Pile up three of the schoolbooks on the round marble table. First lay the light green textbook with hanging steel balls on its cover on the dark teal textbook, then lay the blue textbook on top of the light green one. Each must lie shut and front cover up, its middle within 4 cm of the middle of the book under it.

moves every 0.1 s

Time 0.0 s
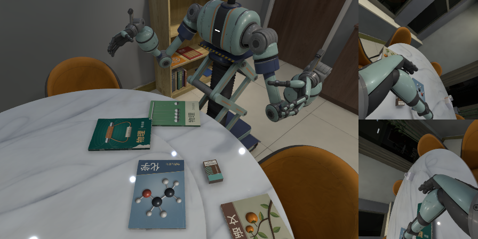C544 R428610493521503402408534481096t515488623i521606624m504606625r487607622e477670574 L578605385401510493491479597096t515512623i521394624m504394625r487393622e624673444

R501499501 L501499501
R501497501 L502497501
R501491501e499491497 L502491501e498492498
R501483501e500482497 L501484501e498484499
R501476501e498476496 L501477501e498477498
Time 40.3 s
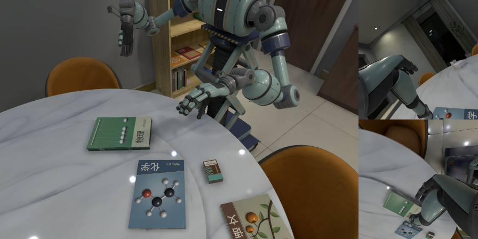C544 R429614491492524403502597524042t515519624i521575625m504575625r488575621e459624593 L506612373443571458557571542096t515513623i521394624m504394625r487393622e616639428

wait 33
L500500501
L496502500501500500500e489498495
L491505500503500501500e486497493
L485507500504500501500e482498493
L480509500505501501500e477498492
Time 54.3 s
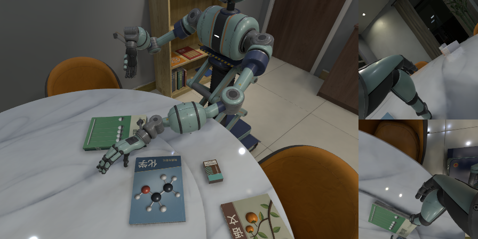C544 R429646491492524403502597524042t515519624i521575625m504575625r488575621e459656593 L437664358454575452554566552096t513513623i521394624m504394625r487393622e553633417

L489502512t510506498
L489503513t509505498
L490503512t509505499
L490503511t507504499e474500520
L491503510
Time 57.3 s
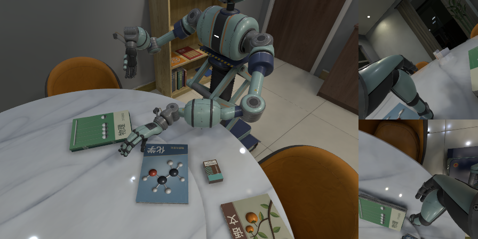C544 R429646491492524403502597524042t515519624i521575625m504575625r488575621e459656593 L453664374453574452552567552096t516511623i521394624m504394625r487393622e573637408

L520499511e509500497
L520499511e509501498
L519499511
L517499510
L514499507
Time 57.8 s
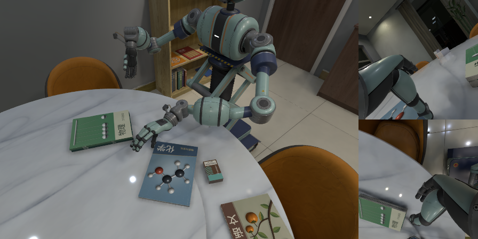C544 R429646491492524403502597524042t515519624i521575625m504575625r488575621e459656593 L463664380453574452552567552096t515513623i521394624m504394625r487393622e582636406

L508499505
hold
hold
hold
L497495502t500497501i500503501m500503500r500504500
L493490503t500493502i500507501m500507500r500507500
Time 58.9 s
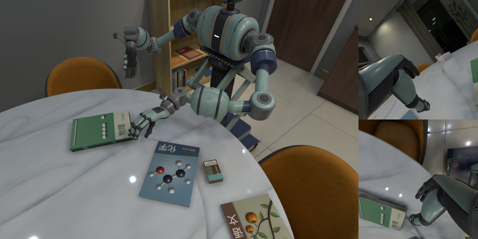C544 R429646491492524403502597524042t515519624i521575625m504575625r488575621e459656593 L460648382453574452552567552067t515494624i521413626m504412625r488412622e579630405

L500484501t500491500i500511500m500511500r500511500
L501492501t500496500i500504500m500505500r500505500
L501497501t500497500i500504500m500504500r500504500
Lt500497500
Lt500496500
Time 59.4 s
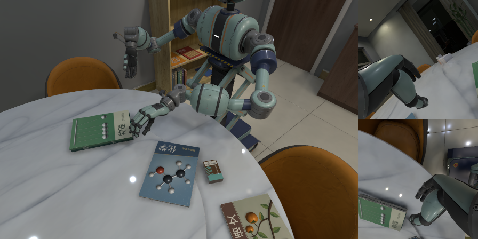C544 R429646491492524403502597524042t515519624i521575625m504575625r488575621e459656593 L460645382453574452552567553050t515487625i521422626m504422625r488421622e579628404

L501498501499501501500t500496500i500503500m500502500
L499495503497505503500t500499500i500500499m499500500
L498492506494510506500i500499500m500499500
L497487511490517509500m500499500
L497484515486523510500
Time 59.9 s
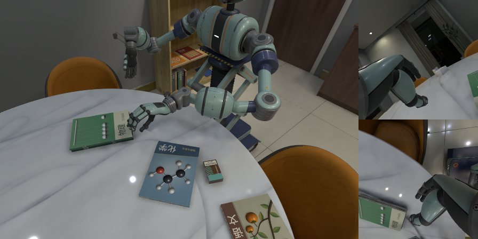C544 R429646491492524403502597524042t515519624i521575625m504575625r488575621e459656593 L457641385437563455554578533048t515485625i521421626m504422625r488421622e583630404

L498485518485526509500e513508500
L500487520485528506500e511509501
L502491522485528503500e508511502
L505494522485528500500e503518505
L507499521485528496500
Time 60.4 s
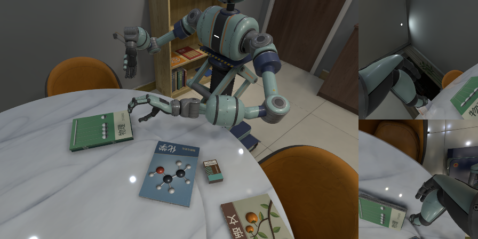C544 R429646491492524403502597524042t515519624i521575625m504575625r488575621e459656593 L457636396417549476553584487048t515485625i521421626m504422625r488421622e593634403

L510502519485527494500
L512506519484526491500
L514509518484525489500
L516512516484524486500
L518516513484523483500e481484497
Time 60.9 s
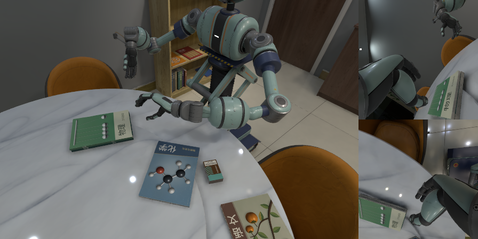C544 R429646491492524403502597524042t515519624i521575625m504575625r488575621e459656593 L464642407423564501549559435048t515485625i521421626m504422625r488421622e593632403

L520518509483520481500e479482497
L521520506483518479500e478481498
L523520502483516477500
L525520499483513476500
L526519495483511475500
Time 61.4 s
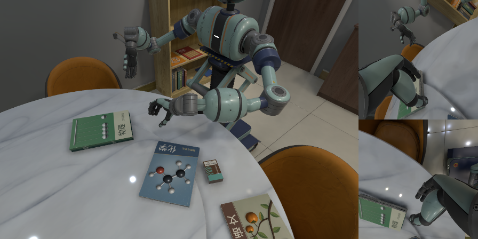C544 R429646491492524403502597524042t515519624i521575625m504575625r488575621e459656593 L477654407455589494540515410048t515485625i521421626m504422625r488421622e587620401

L527518492483509474500
L528516490482507473500
L528514489482505473500
L529511487482502473500
L529509486482500473500
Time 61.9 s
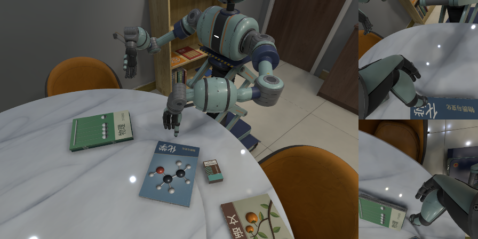C544 R429646491492524403502597524042t515519624i521575625m504575625r488575621e459656593 L494663399501594465527466410048t515485625i521421626m504422625r488421622e579610402

L529506486483499474500
L527503487483498475500
L522501490486497480500
L515500494491497486500
L509500498495499493500
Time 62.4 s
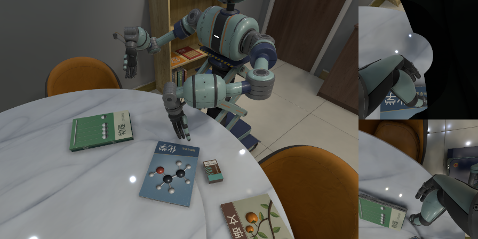C544 R429646491492524403502597524042t515519624i521575625m504575625r488575621e459656593 L506663392533577445514439422048t515485625i521421626m504422625r488421622e571605405

hold
L501499501500500500500
hold
hold
hold
hold
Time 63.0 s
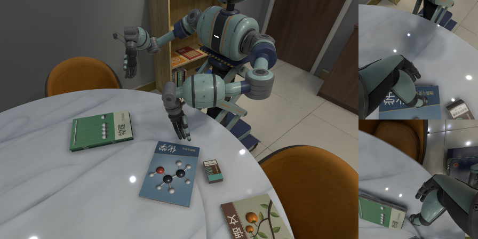C544 R429646491492524403502597524042t515519624i521575625m504575625r488575621e459656593 L507663392535575444512437423048t515485625i521421626m504422625r488421622e570605405

Le488498504
L502500501e487490505
L501499501500500500500e486487506
L501499501e485486507
Le485484508
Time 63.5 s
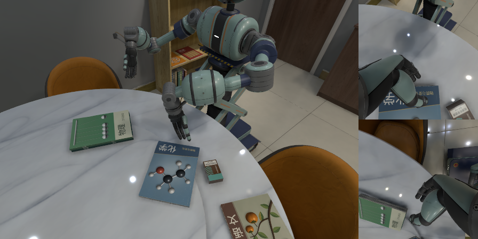C544 R429646491492524403502597524042t515519624i521575625m504575625r488575621e459656593 L507664392535575444512437423048t515485625i521421626m504422625r488421622e569597406

Le485486508
L502499501500500500500e484488508
Le483489509
Le483491509
hold
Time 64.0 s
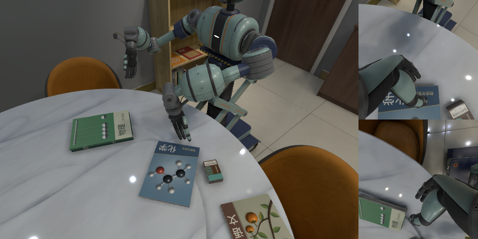C544 R429646491492524403502597524042t515519624i521575625m504575625r488575621e459656593 L507664392535575444512437423048t515485625i521421626m504422625r488421622e567587409

hold
hold
L501505502
L499510504500499499500
L498514505e485519502
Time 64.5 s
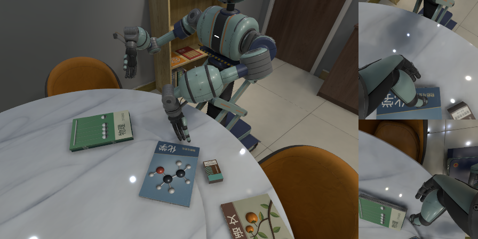C544 R429646491492524403502597524042t515519624i521575625m504575625r488575621e459656593 L506666392536575445512437423048t515485625i521421626m504422625r488421622e565588410

L498515504e485521501
L500513502
L501510501
L501508501
L501507501
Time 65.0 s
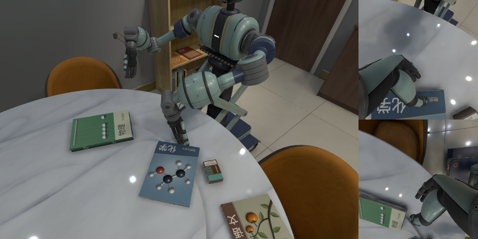C544 R429646491492524403502597524042t515519624i521575625m504575625r488575621e459656593 L505673393536575445512437423048t515485625i521421626m504422625r488422621e564593409

L501507500
L502509499r499497500
Lm499496501r499495501
L502508498m499494502
Lm499493502r499493501
Lm499492502r498491501
L502507497m498491502
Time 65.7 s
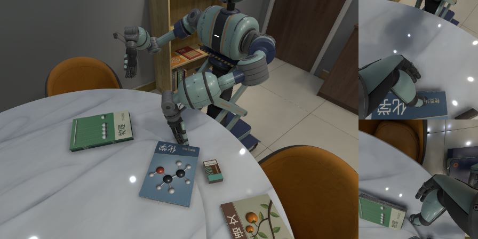C544 R429646492492524403502597524042t515519624i521575625m504575625r488575621e459656593 L505673394535576446513439422046t515485625i521422626m505426625r488426621e564594409

L502504496m498490502r498490502
L502500495r498489502
L501500493m498491501r498490501
L500500491m498493501r498492501
L499501490
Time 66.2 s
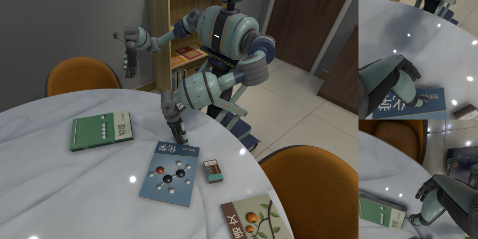C544 R429646491492524403502597524042t515519624i521575625m504575625r488575621e459656593 L505672391535576445512438422050t515485625i521422626m503419626r487418622e564594409

L499502489m499497500
L500503489m500498500r499497500
L501503491m500499500r499498500
L502503494m501500500r499499500
Lm500501500
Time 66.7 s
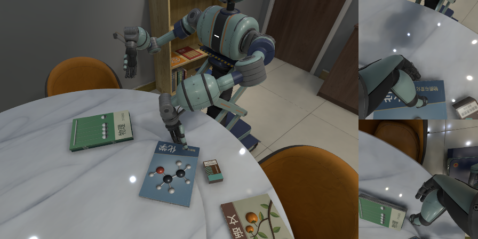C544 R429646491492524403502597524042t515519624i521575625m504575625r488575621e459656593 L504672387535576445512438422050t515485625i521422626m503418625r487418622e562595409

Lm500501500r499500500
Lm500502500
Lr500500501
L503501500497500501500m500502501
L504501500496500503500m500501500r500500501
L505499500494500506500m500501500r500499500
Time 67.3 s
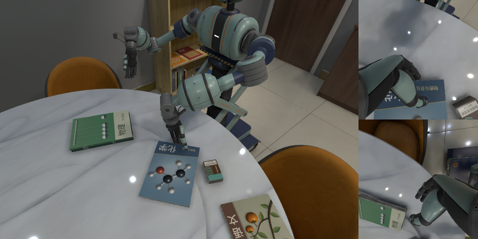C544 R429646491492524403502597524042t515519624i521575625m504575625r488575621e459656593 L504672387534575443513437424049t515485625i521422626m504421626r487420622e564594409

L505498501491500508500
L505496503488500508500r501500500e507497498
L504494505485500507500m501500500r501502499e505501498
L503493505484501505500e500501500
L501493505484501504500e496502501
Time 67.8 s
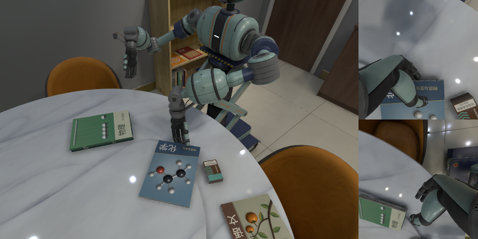C544 R429646491492524403502597524042t515519624i521575625m504575625r488575621e459656593 L505670387524563426522423441049t515485625i521422626m504421626r488420622e572590407

L501492504483501504500r500502500e493504501
L502493504483503504500m499500500
L502494502489509502500r500503500
L502496499494515501500e504508497
L502496496497517500500e511513494
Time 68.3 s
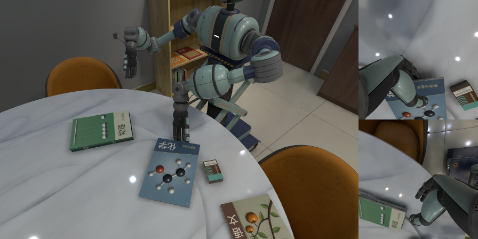C544 R428646491492524403502597524042t515519624i521575625m504575625r488575621e459656593 L504667387510545411521412458049t515485625i521422626m504422626r488421622e575589406

L502497496498518500500
L501497496497518501500
R501499501 L502496497497518501500
L502496497497518500500
L501497496497518500500e512510496
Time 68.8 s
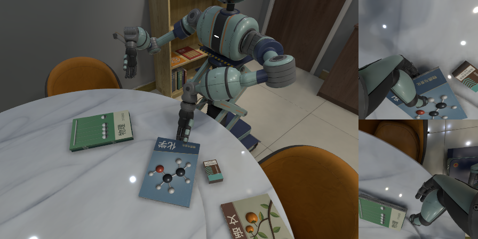C544 R429646491492524403502597524042t515519624i521575625m504575625r488575621e459656593 L503665385479540411507410458049t515485625i521422626m504422626r488421622e585591403

L501497496498516500500e511513496
L502498497498513500500r499502500e509510497
L502498498498509501500
L501498499499506501500
L501498500500503500500
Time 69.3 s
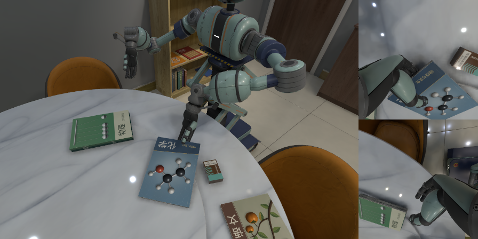C544 R429646491492524403502597524042t515519624i521575625m504575625r488575621e459656593 L503665383460537416498408460049t515485625i521422626m504422626r487421622e593595401

hold
L501499501500500500500r501502499
hold
Lt500498500i500502500m500502500
L501499501499500499500t500495500i500505500m500506500r500500501
L500498501498500497500t500495500i500505500
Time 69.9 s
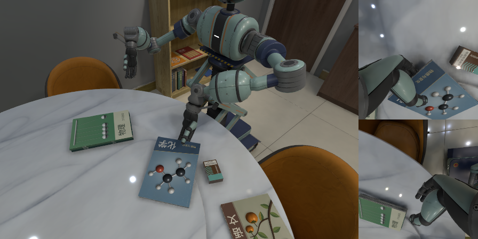C544 R429646491492524403502597524042t515519624i521575625m504575625r488575621e459656593 L503665383459537416497408461044t515483625i521424626m504424626r488421621e593595401

L499497501496500496500t500495500i500506500m500501500
L499496501496500496500t500495500i500506500
L500497501496500496500t500495500i500501500r500500499
L500497502497500497500t500495500
Lt500495500
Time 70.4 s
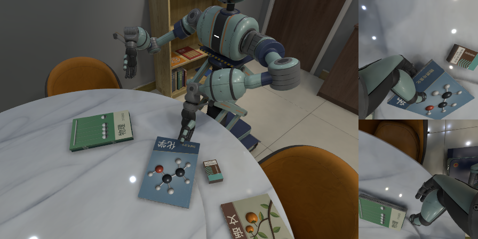C544 R429646491492524403502597524042t515519624i521575625m504575625r488575621e459656593 L502663383462534414490406467035t515475625i521427626m504425626r487422621e588593402

L501499501t500495500
Lt500495500
Lt500496500
Lt500496500
Lt500496500
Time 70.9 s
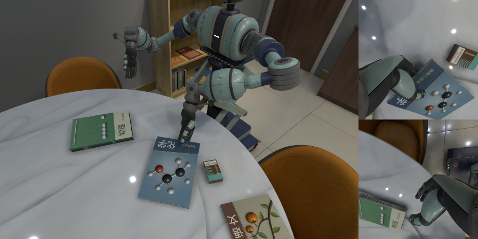C544 R429646491492524403502597524042t515519624i521575625m504575625r488575621e459656593 L502663383462534414490406467027t516468625i521426626m504425626r487422621e588593402

Lt499496500
Lt499496500
Lt500495500
Lt500495500
Lt500495500
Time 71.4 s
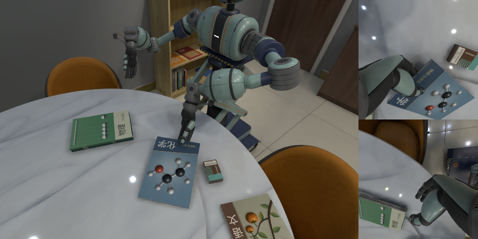C544 R429646491492524403502597524042t515519624i521575625m504575625r488575621e459656593 L502663383462534414490406467020t515461625i521426626m504425626r487422621e588593402

Li500504499m500502499
Lt501493497i500508499m500504499r500501500
Lt502483492i500514497m501507498r500502500
Lt503475486i499518495m501509498r500504500
Lt503479488i499515495r500504500
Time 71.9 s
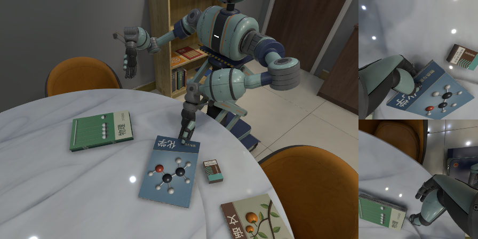C544 R429646491492524403502597524042t515519624i521575625m504575625r488575621e459656593 L502663383462534414490406467002t516449620i521433625m504431624r488425621e588593402

Li499516495m500505499r500504500
Lt503483491r500504500
L502498501m500505498r500504499
L501493499498500500500t503482490i500517495m500506498r500504499
L501486498496500500500r500503500
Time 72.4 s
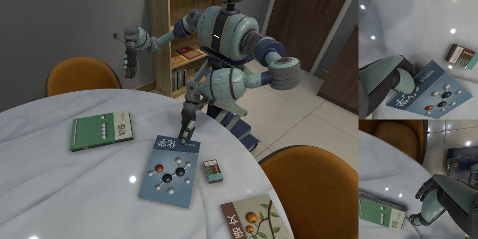C544 R429646491492524403502597524042t515519624i521575625m504575625r488575621e459656593 L502662382462533413490406469002t516449621i521433625m504432624r488431620e588593402

L500477497494500501500
L499470495492499502500t502481489r500503500e493490503
L499466493491499503500e495489503
L499465493491500502500t502480489r500503500e495490503
L500465492492500501500e495490503
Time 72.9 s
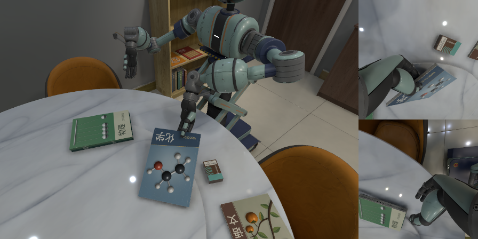C544 R429646491492524403502597524042t515519624i521575625m504575625r488575621e459656593 L501645379461519410493402482003t516451622i521434625m504433623r487434621e590587403

L499463491493500501500e495488504
L497460490496501501500t503476487m500503500r500502500
L493460492498502501500
L483470502498508501500
L474483512499514501500
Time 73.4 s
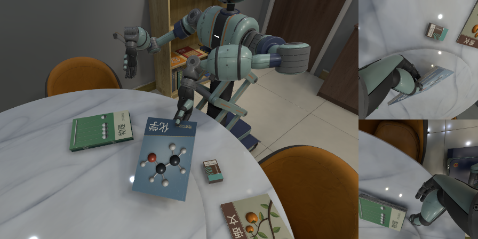C544 R429646491492524403502597524042t515519624i521575625m504575625r488575621e459656593 L496628376456515411493401487004t516452623i521434625m504433624r487434621e591581405

L469493519499517501500t503475486m500503499r500503499
L468498522499518501500e479501502
L468500523499518500500e478500503
L468500523499518500500e477501503
L468501523500518501500
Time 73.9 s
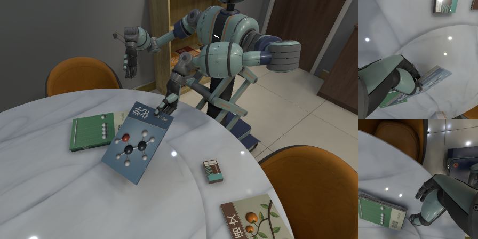C544 R429646491492524403502597524042t515519624i521575625m504575625r488575621e459656593 L475627389428514433489401491004t516452623i521434625m504434624r487435621e584579407

L468500523500518501500
L469500522500518501500
L469500522500518501500
L468500522499519501500e474505505
L467500522499518501500
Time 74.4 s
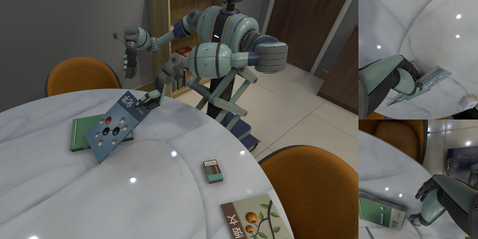C544 R429646491492524403502597524042t515519624i521575625m504575625r488575621e459656593 L458627400410515458487401494004t516452623i521434625m504434623r487435621e575581408

L467499522500518501500
L468500521500518501500
L472500519500516501500
L477500517500513501500
L484499513500510501500
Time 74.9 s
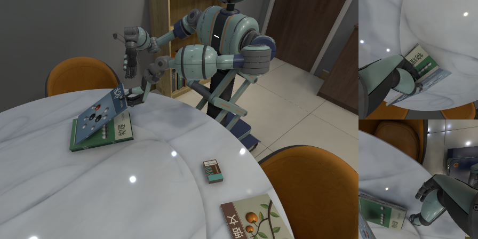C544 R429646491492524403502597524042t515519624i521575625m504575625r488575621e459656593 L440628412402515489485401498004t516452623i521434625m504434623r487435621e564585411

L491499508499506501500
L497499504499503501500t502474485i499515496
L500499503500501501500
hold
hold
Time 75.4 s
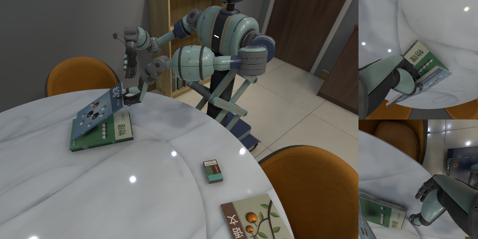C544 R429646491492524403502597524042t515519624i521575625m504575625r488575621e459656593 L438628414401515493486401499004t516452622i521434625m504434623r487435621e562586412

hold
hold
hold
L502498502
hold
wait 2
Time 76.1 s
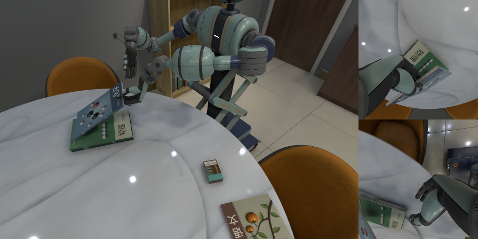C544 R429646491492524403502597524042t515519624i521575625m504575625r488575621e459656593 L438628414401514492486401499004t516452623i521434625m504434623r487435621e562586412

L502504501
L502511502
L502516502
L503518502
L504520503500500500500
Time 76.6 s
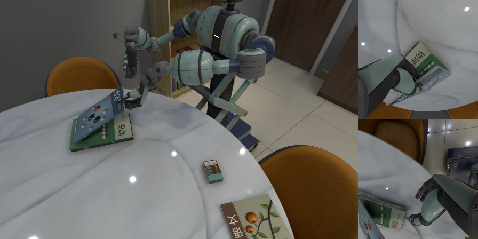C544 R429646491492524403502597524042t515519624i521575625m504575625r488575621e459656593 L438635414401515492486401499004t516452622i521434625m504434623r487435621e562589411

L506520503500500499500e491512501
L508520503501500498500e490509502
L510521504500500496500e492512501
L511522505500500495500t502474485i499517495m500503500e491514501
L510523504501500494500
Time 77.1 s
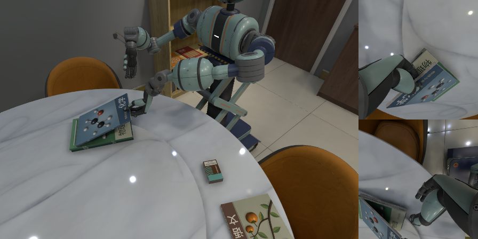C544 R429646491492524403502597524042t515519624i521575625m504575625r488575621e459656593 L441646415402520493480402499002t516451622i521433625m504433624r487435621e561592411

L508522503501500494500
L506521503500500494500t502476486i500518494m500505498r501504499
L505519503500500494500
L505517503500500495500
L504515502501500496500
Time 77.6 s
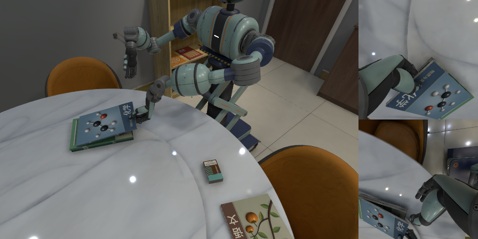C544 R429646491492524403502597524042t515519624i521575625m504575625r488575621e459656593 L444659416405531493469405498001t516449621i521433625m504432624r488432622e559595411

L504512502501500497500t502478487m501506498r501506498
L503506502
L502501501500500499500
hold
Lt502479488i499519494m500507498
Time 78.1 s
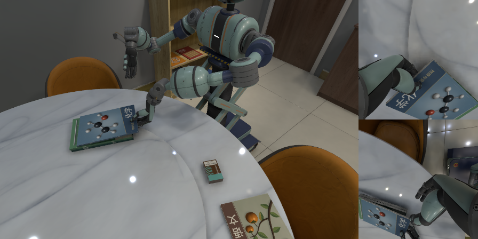C544 R429646491492524403502597524042t515519624i521575625m504575625r488575621e459656593 L445663416406534493466406497001t516448621i521433625m504432625r488432622e558597411

Lt502484492i499514496m500505499r500505498
L501499501500500498500t500495498i500505499m500502500r500502499
L500499501500500495500t500501500i500499500m500500499r500499500
L500499502501500492500m500499500
L500499502501500490500t500501500
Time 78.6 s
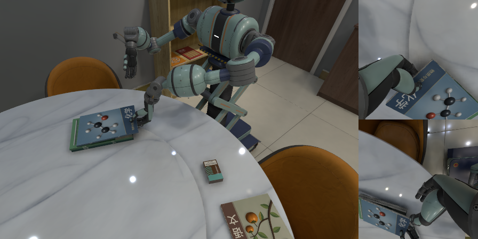C544 R429646491492524403502597524042t515519624i521575625m504575625r488575621e459656593 L444663416410543493457410497004t516449621i521430626m504430625r488429622e555597413

L499501502501500491500t500501500i500500499m500499500r500499500
L499503501500500493500t500504500i500498499m500497499r500498500
L500505501500500493500t499514501i500494499m500493499r500494499
L500506501500500494500t499526503i500491500m500490500r500491499
L500506501501500494500t499526503i499488500m500490501r500491499
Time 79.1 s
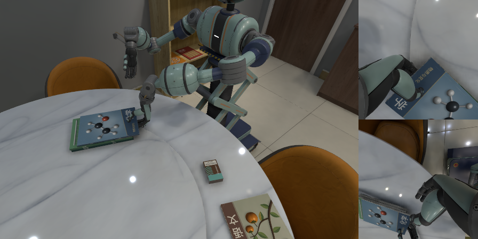C544 R429646491492524403502597524042t515519624i521575625m504575625r488575621e459656593 L443666416416553494447416496026t515463622i522423625m504423625r488423622e549598417

L501505501500500494500i499490500r500495500
L505504502500500496500t500508501i500496500r500499500
L509503503500500498500i500503500m500494500r500502500
L513503504t500502500i500503500m499493500r500503500
L514502503i500502500m499493500r500503500
